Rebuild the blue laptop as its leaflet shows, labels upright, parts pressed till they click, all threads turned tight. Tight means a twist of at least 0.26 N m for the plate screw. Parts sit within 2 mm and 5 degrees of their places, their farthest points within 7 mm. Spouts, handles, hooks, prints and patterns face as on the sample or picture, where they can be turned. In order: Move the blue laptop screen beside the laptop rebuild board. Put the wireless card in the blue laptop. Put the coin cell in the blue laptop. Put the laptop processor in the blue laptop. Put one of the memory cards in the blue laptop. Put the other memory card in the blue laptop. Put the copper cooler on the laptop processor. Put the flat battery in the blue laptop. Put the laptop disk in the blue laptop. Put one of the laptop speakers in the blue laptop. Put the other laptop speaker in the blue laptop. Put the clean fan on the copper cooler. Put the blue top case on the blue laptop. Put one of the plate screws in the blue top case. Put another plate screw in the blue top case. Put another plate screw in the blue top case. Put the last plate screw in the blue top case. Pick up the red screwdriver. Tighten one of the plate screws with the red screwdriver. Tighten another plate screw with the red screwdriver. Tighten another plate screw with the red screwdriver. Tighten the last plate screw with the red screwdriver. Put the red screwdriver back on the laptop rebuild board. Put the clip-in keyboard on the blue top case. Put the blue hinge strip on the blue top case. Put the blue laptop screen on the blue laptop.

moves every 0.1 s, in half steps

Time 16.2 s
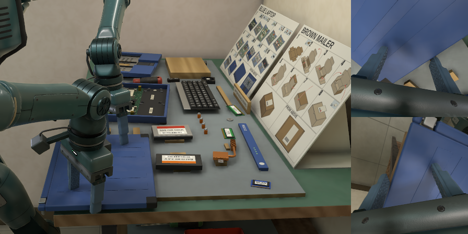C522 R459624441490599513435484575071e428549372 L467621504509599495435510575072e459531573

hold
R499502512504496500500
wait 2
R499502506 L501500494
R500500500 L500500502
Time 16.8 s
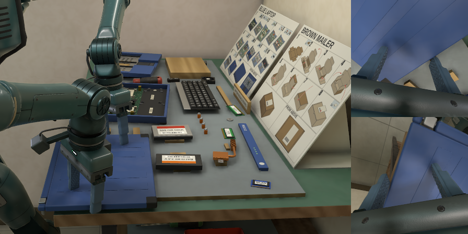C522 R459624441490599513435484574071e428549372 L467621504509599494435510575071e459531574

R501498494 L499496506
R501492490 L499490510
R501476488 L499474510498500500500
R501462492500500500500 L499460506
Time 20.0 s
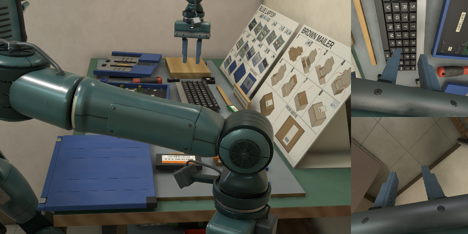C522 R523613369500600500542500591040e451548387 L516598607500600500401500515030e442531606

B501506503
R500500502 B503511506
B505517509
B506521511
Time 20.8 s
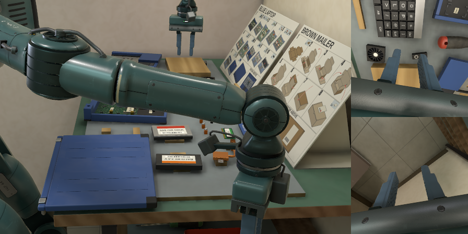C522 R534613398500600500536500593040e460548409 L511598635500600500400500509030e437531627

B510536519
B510537520
B510538521
B510538521
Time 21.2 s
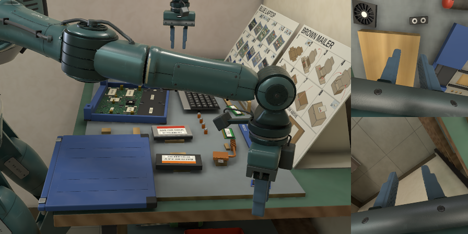C522 R542613424500600500530500595040e467548430 L505598659500600500400500503030e432531647

B510536520
B509534518
B509532517
B508529516
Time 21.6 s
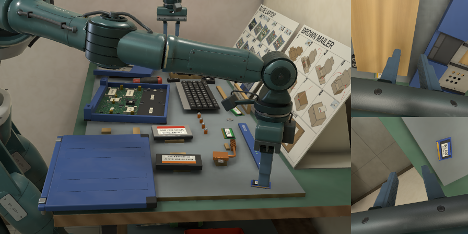C522 R548613448500600500525500597040e473548451 L498598680500600500400500497030e426531665

B507525514
B506521511
B505517509
B503512506
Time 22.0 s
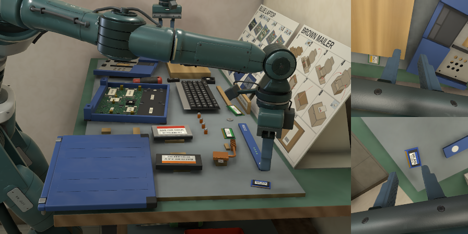C522 R551613463500600500522500598040e476548464 L493598693500600500400500494030e421531676

B502507504
hold
hold
hold
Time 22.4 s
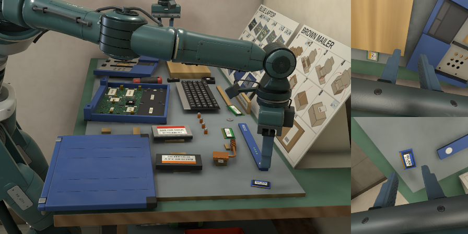C522 R552613464500600500522500598040e477548466 L493598694500600500400500493030e420531678

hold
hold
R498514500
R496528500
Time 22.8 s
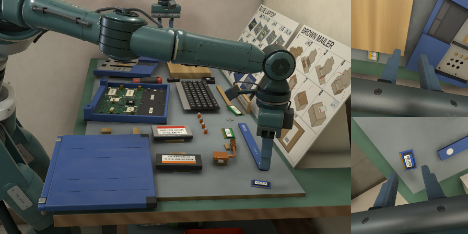C522 R551615464500600500522500598040e477548466 L493598695500600500400500493030e420531678

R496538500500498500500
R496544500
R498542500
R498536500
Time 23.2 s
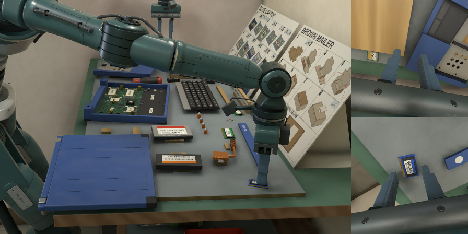C522 R551624464500600500521500598040e477552467 L493598695500600500400500493030e420531678

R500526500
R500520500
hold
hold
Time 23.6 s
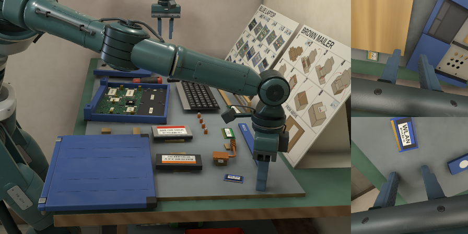C522 R550627464500600500521500598040e478554469 L493598695500600500400500493030e420531678

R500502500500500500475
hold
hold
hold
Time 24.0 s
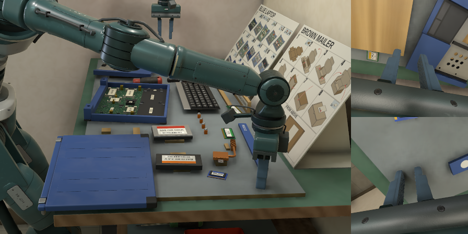C522 R550627464500600500521500598016e478554469 L493598695500600500400500494030e420531678

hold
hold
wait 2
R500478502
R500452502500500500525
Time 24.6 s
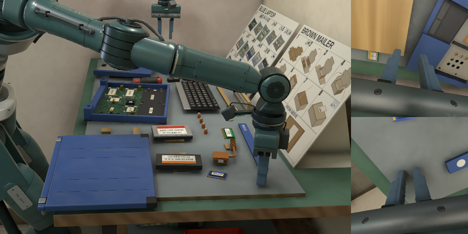C522 R550624465500600500521500598015e477553468 L493598695500600500400500493030e420531678

R490426501
R475418507500502500500
R450438517500506500500
R429468526502508502500
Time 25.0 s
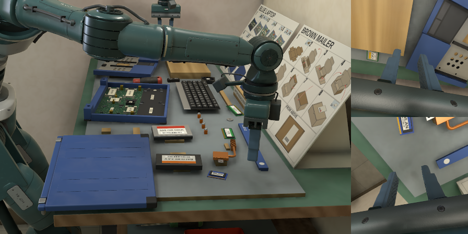C522 R543610467500600500523500597040e471546457 L493598695500600500400500493030e420531678

R416492531502508502500
R412510534500508500500
R433526527500506500500
R468538513502504502500
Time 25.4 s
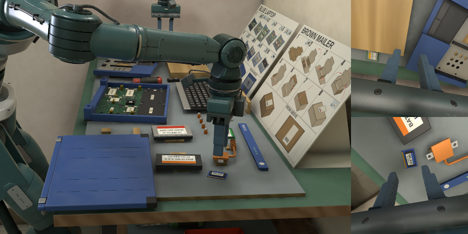C522 R527612473500600500528500596040e459545446 L493598695500600500400500493030e420531678

R492534503
hold
hold
hold
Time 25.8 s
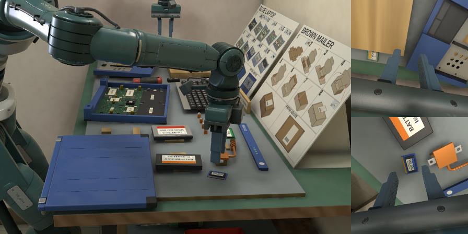C522 R527615473499600500529500596040e459546446 L493598695500600500400500493030e420531678

R504512500
R504524500
R504534500
R504536500
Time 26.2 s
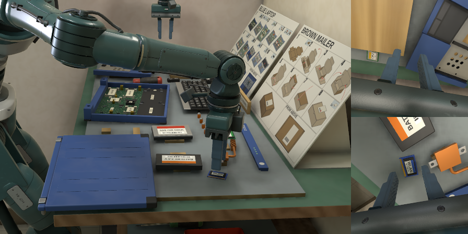C522 R528621473499600500528500596040e460547447 L493598695500600500400500493030e420531678

R502534500
R500528500
R500522500
R500516500
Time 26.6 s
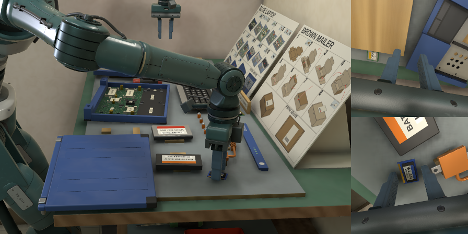C522 R528626473499600500529500596040e461549448 L493598695500600500400500493030e420531678

R500508500
hold
R500500500500500500475
hold
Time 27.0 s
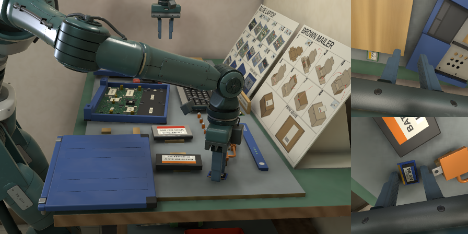C522 R528627473499600500529500596032e461549448 L493598695500600500400500493030e420531678

hold
hold
hold
hold
R500476500
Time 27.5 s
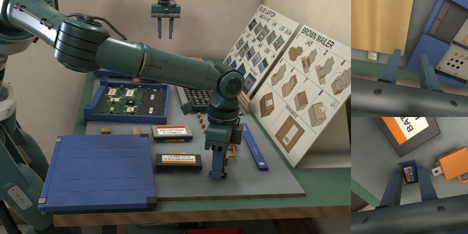C522 R528627473499600500528500596027e461549448 L493598695500600500400500493030e420531678

R500450502500498500500
R492428513500490500500
R481420528500480500500
R464442554500470500500
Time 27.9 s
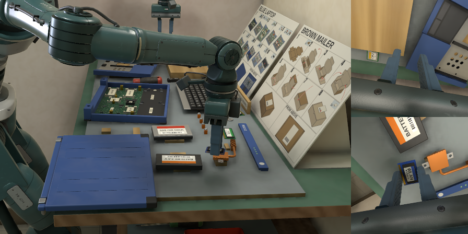C522 R525611477500600500519500598027e458545446 L493598695500600500400500493030e420531678

R449474579500460500500
R443494592500454500500e502492500
R441500592500450502500
R441500592500448502500
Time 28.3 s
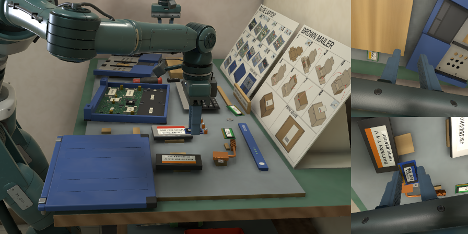C522 R513610496500600500484500599027e458544445 L493598695500600500400500493030e420531678

R441502592500444502500
R441500592500442500500
R441500592502442500500
R441500592502442502500
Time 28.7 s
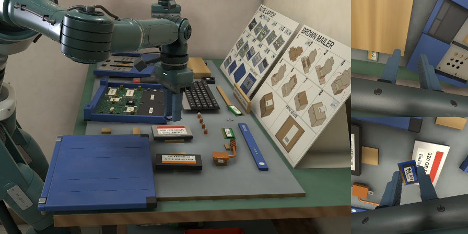C522 R500610516500600500444500583027e463545449 L493598695500600500400500493030e420531678

R443500592500440502500e544502541
R443500592500440500500
R441500592500442500500
R441502592500446500500
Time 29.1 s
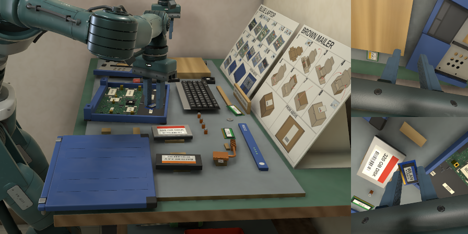C522 R487610535500600499414500551027e473547460 L493598695500600500400500493030e420531678

R443500592500448500500
R443500592500450502500
R444504590500454502500
R449518581502458500500
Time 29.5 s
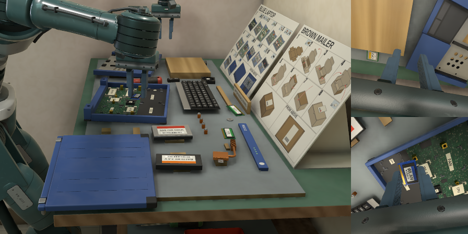C522 R475610555499600499402500517027e483550478 L493598695500600500400500493030e420531678

R456534570502464500500e524518575
R473544541500478500500
R492544513500490500500
R500530500502496500500
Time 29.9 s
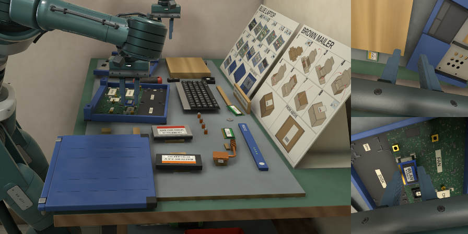C522 R470619562499600499400499503027e486554489 L493598695500600500400500494030e420531678

hold
hold
hold
R502504498
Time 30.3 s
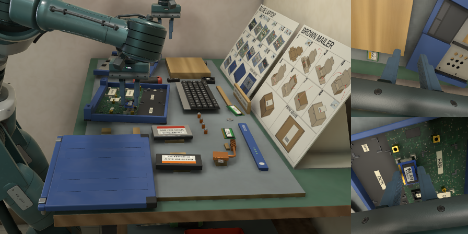C522 R470620562500600500400500502027e485555489 L493598695500600500400500493030e420531678

R502508498
R502512498
R502510500
hold
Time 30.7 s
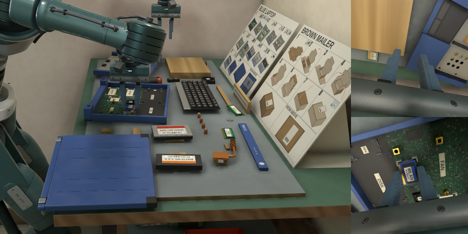C522 R470622562499600500400499502027e485556489 L493598695500600500400500493030e420531678

hold
R500500500
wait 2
R498502502
R498506502
R498506500
R500506500
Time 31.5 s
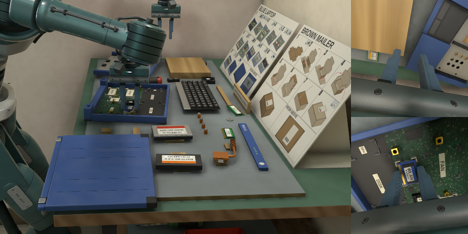C522 R470623562500600500400500502027e485557489 L493598695500600500400500493030e420531678

R500508500
R500512500
R500516500
R500522500
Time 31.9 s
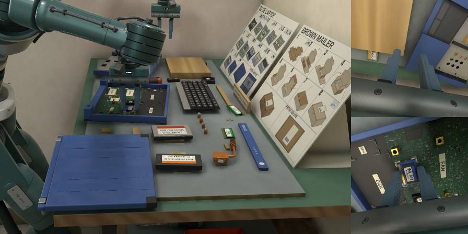C522 R470623562500600500400500502027e485557489 L493598695500600500400500493030e420531678

R498526500
R498532500
hold
hold
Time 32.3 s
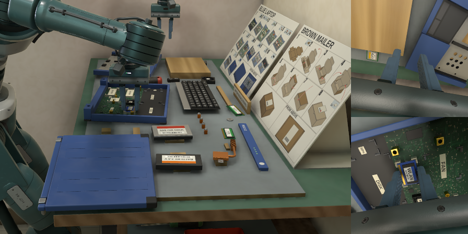C522 R470623562500600500400500502027e485557489 L492598694501600500400501494030e420531678

hold
R498518500
R498508500
R498502500
R498498500
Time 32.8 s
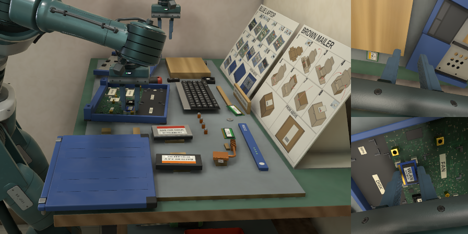C522 R470623562500600500400500502027e485557489 L493598695500600500400500493030e420532678

hold
hold
R498498500500500502510
R498500500500500502509
hold
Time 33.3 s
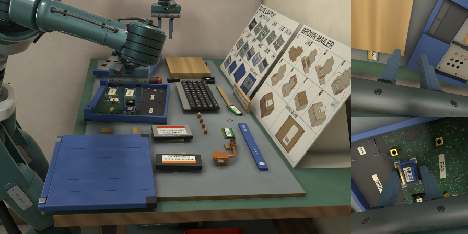C522 R470623562500600500400500502036e485557489 L493598695500600500400500493030e420531678

R500498500
R500478500
R504456500
R522438498
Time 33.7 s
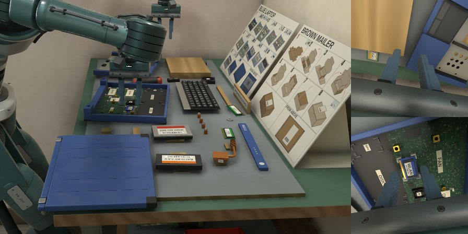C522 R471617562499600500400499502036e485555488 L493598695500600500400500493030e420531678

R543432495498498500495
R571452492
R593480492500498500500
R606496492
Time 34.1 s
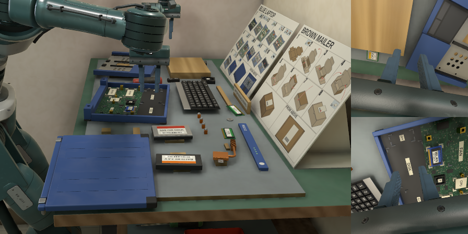C522 R487609560499600500400499501031e486549486 L493598695500600500400500493030e420531678

R608500490500498500500
R606500490500496500500e503486506
R606500492e505488513
R606500492500496498500
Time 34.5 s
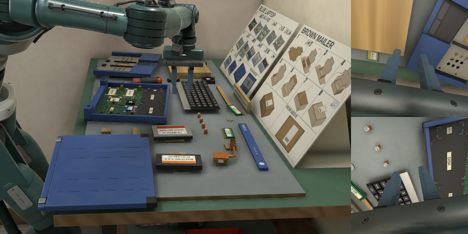C522 R510609559499600500400499499031e486547487 L493598695500600500400500493030e420531678

R604500491
R606500490500498498500
R606500490500498498500
R600508491500496498500
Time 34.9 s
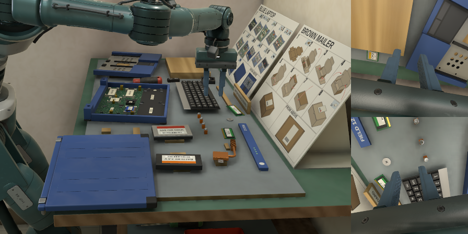C522 R533609557499600500400499497031e488547495 L493598695500600500400500493030e420531678

R589516494
R557530496
R524538501
R506528501
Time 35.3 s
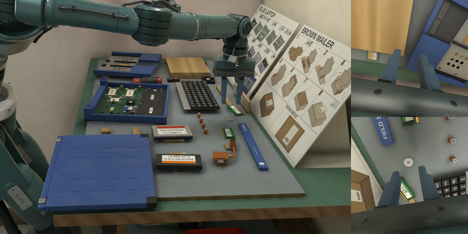C522 R543615556499600500400499496031e489550505 L493598695500600500400500493030e420531678

hold
hold
hold
R500512500
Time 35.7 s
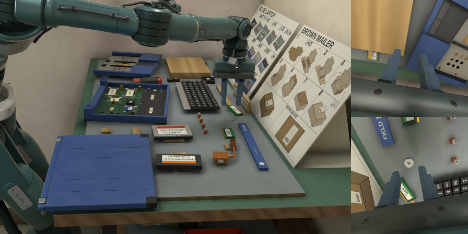C522 R543616556500600500400500496031e489550505 L493598695500600500400500493030e420531678

R500524500
R500534500
R502536500
R502534500502500500500
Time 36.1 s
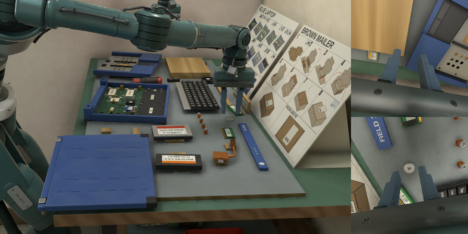C522 R543623556500600500400500496031e488553507 L493598695500600500400500493030e420531678

R500528500
R500522498
R500516500
hold
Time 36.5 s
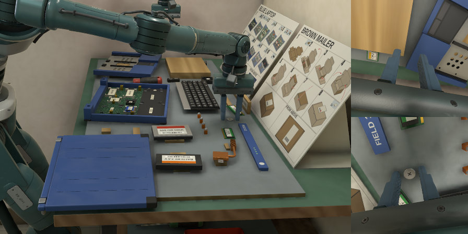C522 R543627556500600501400500496031e488556508 L493598695500600500400500493030e420531678

hold
R500500500500500500478
hold
hold
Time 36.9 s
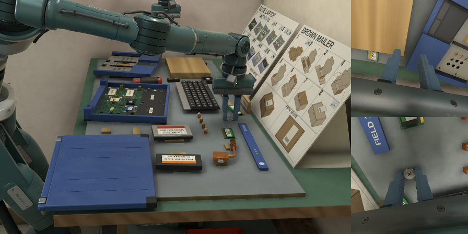C522 R543627556500600501400500496019e488556508 L493598695500600500400500493030e420531678

hold
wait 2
R500478500
R498454500500498500500
R490430503500494500500
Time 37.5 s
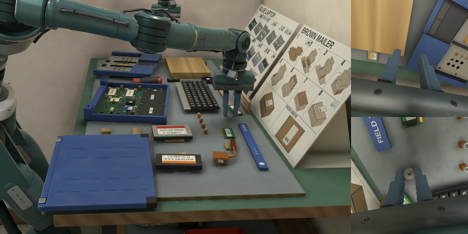C522 R543622556500600501400500495018e488554507 L493598695500600500400500493030e420531678

R475422507500492500500
R444440516500486500500
R417470525500480502500
R402492529500478502500
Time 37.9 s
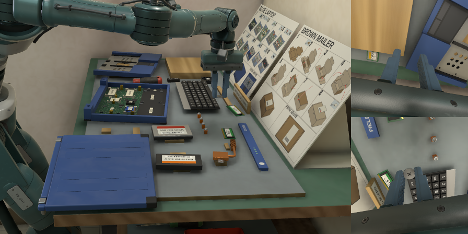C522 R532610559500600501401500485018e488548498 L493598695500600500400500493030e420531678

R400498531500476502500
R400502529500474502500
R400502529500472502500
R400502531500472502500
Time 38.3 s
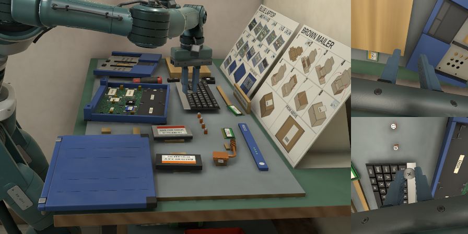C522 R513610565500600501405500469018e488548494 L493598695500600500400500493030e420531678

R400502531500472500500
R400502531500472500500
R400502531500474502500
R402502531500476502500e505496529
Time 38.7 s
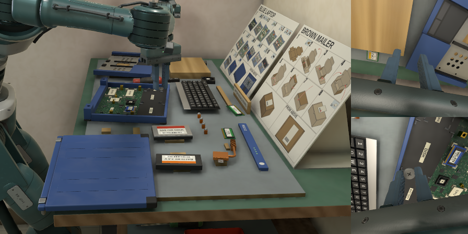C522 R489610572500600501414500448018e488549496 L493598695500600500400500493030e420531678

R404504530500476502500e504500535
R415518527500478500500
R429536522500484500500
R458546511500490500500
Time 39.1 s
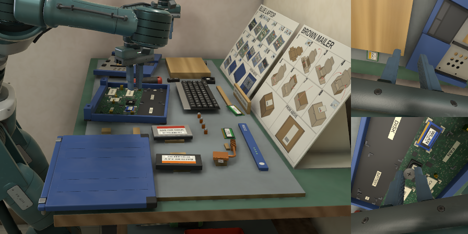C522 R471614577500600500423500436018e488551504 L493598695500600500400500493030e420531678

R485544504500494502500
R500528500
hold
hold
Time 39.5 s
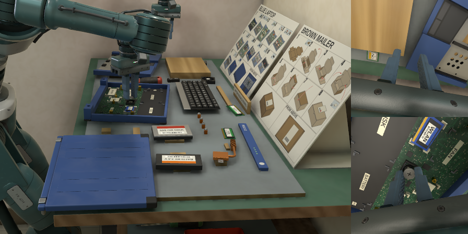C522 R469620577499600500425499434018e488555505 L493598695500600500400500494030e420531678

hold
hold
R502504500
R502508500
R502512500
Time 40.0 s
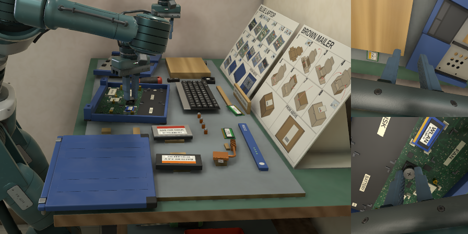C522 R469621577499600500425499434018e488555505 L493598695500600500400500493030e420531678

R502510502
hold
hold
hold
R496504498
